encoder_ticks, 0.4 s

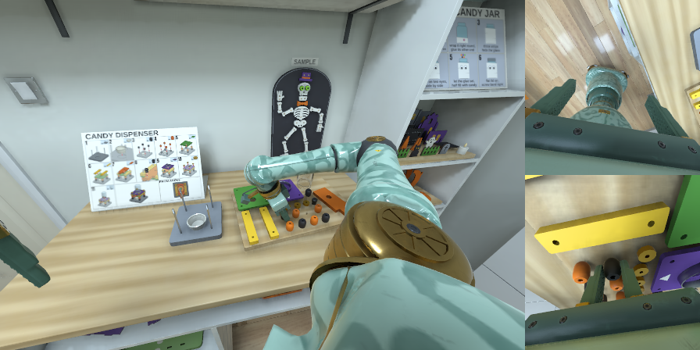R joints 109 92 -111 123 121 -128 27, 305 -498 43, -27 -31 -91, 76 -65 0, 26. L joints 141 15 -100 98 161 -105 111, 412 18 285, 0 0 -100, 0 -100 0, 110. Torso joints 261. Base. Head -60 32. Camera 144 -78 478, 43 -73 -53, -86 -51 0
3285,3098,784,3445,3420,591,2358,26,3648,2220,905,3161,3879,857,3310,110,261,0,0,2048,1371,2410

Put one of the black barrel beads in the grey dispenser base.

3322,3016,848,3423,3536,482,2356,17,3646,2220,904,3162,3877,858,3309,110,262,0,0,2048,1371,2410
